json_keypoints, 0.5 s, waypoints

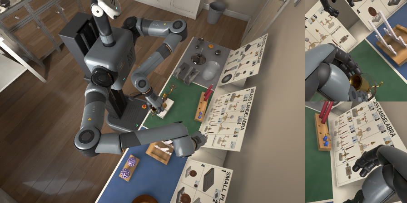R 601 -302 221, 0 -1 -100, 71 71 -1, 60, tips 16 8 124, 27 85 124, 6 85 125, -13 40 66. L 354 -172 188, -2 1 -100, -97 25 3, 31, tips 17 -23 123, 26 -71 125, 6 -70 125, -13 -41 66. Base. Camera 455 -516 996, -14 43 -89, 95 31 0
{"right": {"points": [600.7, -301.4, 341.5, 572.0, -330.4, 221.7, 629.0, -273.7, 221.3], "thumb": [16.5, 8.0, 123.8], "index": [27.0, 84.9, 124.5], "middle": [5.6, 84.9, 124.7], "ring": [-13.1, 40.3, 66.4]}, "left": {"points": [357.0, -173.0, 308.1, 329.4, -165.9, 188.8, 378.6, -178.4, 187.5], "thumb": [17.2, -23.2, 123.3], "index": [25.7, -70.8, 124.7], "middle": [5.6, -70.2, 124.8], "ring": [-13.1, -40.5, 66.3]}, "base": [0.0, 0.0, 0.000]}

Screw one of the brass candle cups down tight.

{"right": {"points": [600.7, -301.6, 341.6, 572.0, -330.6, 221.8, 629.0, -273.9, 221.4], "thumb": [16.4, 7.8, 123.8], "index": [27.4, 85.0, 124.5], "middle": [5.6, 85.1, 124.8], "ring": [-13.3, 40.2, 66.1]}, "left": {"points": [352.3, -173.3, 308.3, 336.1, -189.7, 187.8, 372.4, -154.0, 188.8], "thumb": [17.4, -23.5, 123.3], "index": [25.8, -70.8, 124.7], "middle": [5.6, -70.3, 124.8], "ring": [-13.2, -40.6, 66.6]}}
